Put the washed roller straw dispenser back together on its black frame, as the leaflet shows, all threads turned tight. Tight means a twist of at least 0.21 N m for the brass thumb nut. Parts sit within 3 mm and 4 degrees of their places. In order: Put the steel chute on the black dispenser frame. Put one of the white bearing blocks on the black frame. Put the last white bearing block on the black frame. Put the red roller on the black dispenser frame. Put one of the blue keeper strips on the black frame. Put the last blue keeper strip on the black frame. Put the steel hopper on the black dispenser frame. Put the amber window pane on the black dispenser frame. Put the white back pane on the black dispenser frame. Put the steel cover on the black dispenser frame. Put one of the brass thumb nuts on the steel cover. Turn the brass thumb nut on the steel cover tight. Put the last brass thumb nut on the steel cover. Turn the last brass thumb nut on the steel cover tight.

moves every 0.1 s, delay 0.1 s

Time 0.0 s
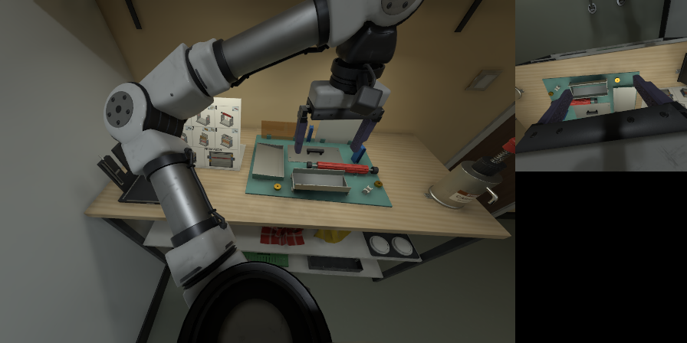C547 R536561321500600500400500495110e455538315 E498547

hold
R500497500
R500490500e500491500
R500483500e500482500
R500480500e499479500
R500483500e499482500
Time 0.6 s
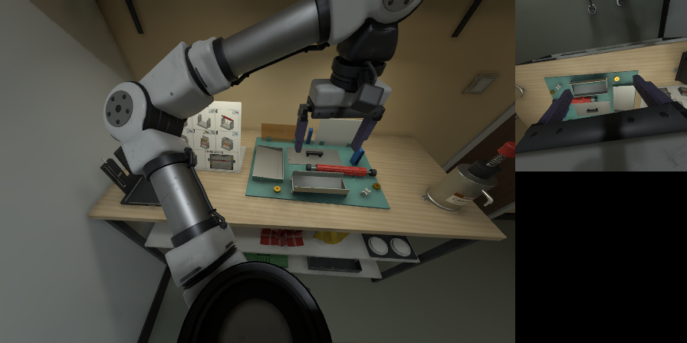C547 R536560321500600500400500495110e455539315 E498547

R500490500e500489500
hold
hold
hold
hold
B501500499
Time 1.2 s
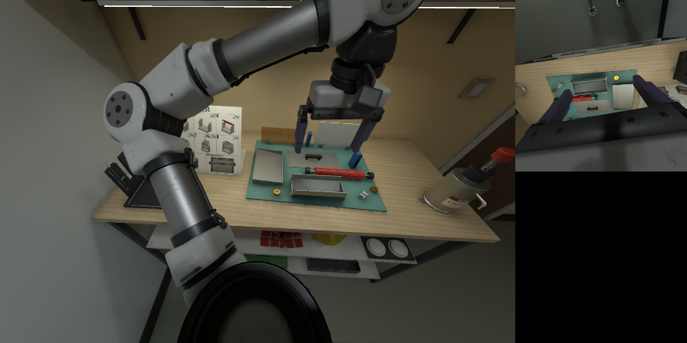C547 R536560321500600500400500495110e455538315 E498547

B510498496
B525494489
B539490483
B548487479
B550487478
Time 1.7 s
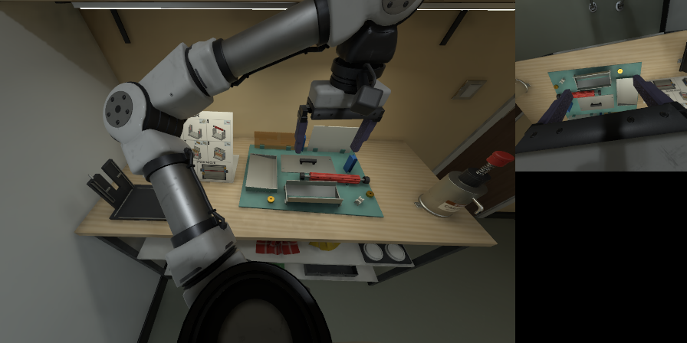C547 R536561321500600500400500495110e455538315 E498547

B544488480
B533491485
B517496492
hold
hold
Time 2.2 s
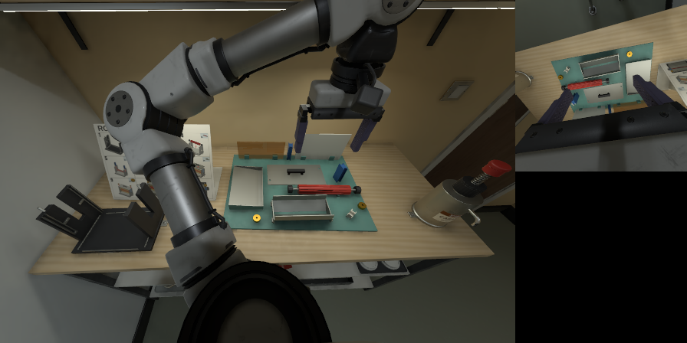C547 R536561321500600500400500495110e454538315 E498547

hold
hold
hold
hold
hold
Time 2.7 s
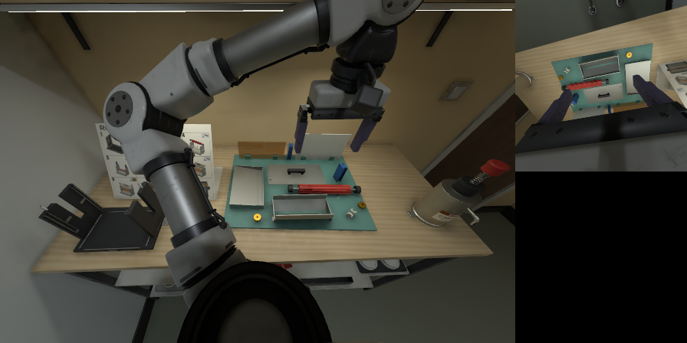C547 R536560321500600500400500495110e455538315 E498547

E510499
E531498
E554496
E563496
E550497
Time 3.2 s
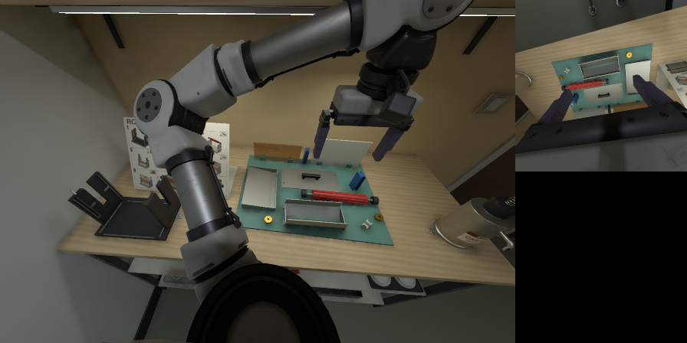C546 R555561311500600500401500517110e473538323 E510546

hold
hold
hold
hold
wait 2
R502505503500497500500
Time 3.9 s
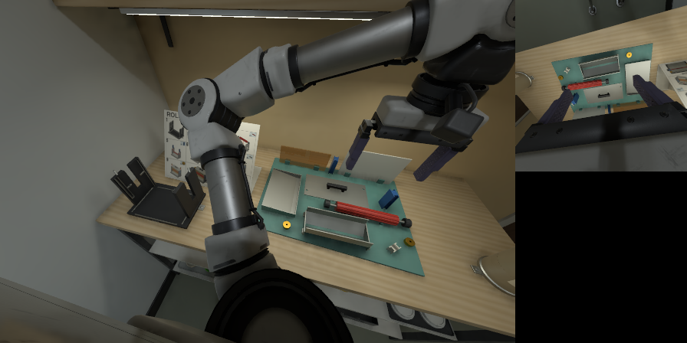C546 R560561308500600500403500523110e479538324 E514546

R505511508500493500500
R509519514500485500500
R512526520500477500490
R513530523500471500500
R513530524501467500477
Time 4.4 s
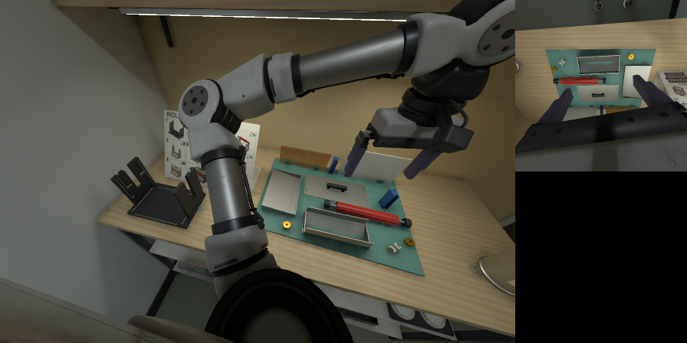C546 R565572316500600500401500490106e479539325 E514546

R511529524501465500500
R508528523500465500484e502509505
R506526523500465499500e501513507
R505525522501465499489e500506503
R502524521501465500500e499508504
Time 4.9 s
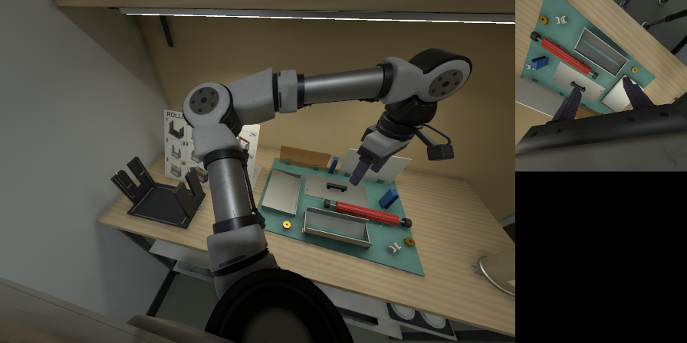C546 R569586327500600499423499436069e480541326 E514546

R499524520500465500490e499515506
R497524520500465500500e497512504
R495523520501465500489
R493522518501465500500
R490523518501465500489e491507500
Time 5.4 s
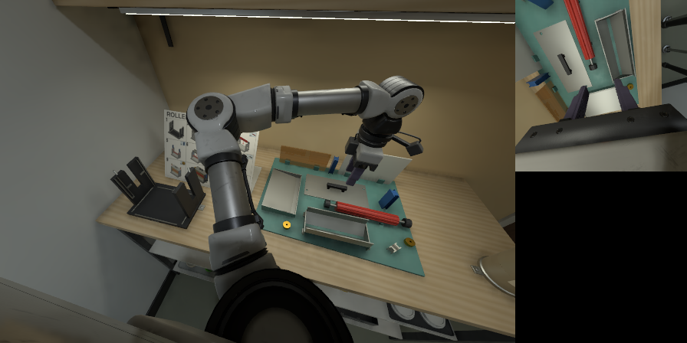C546 R567600339500600500486500401043e479546327 E514546

R488523517500465500500e489510500
R486524515500465499492
R484524514501464500500
R482525513501465500500
R480526512501465500500
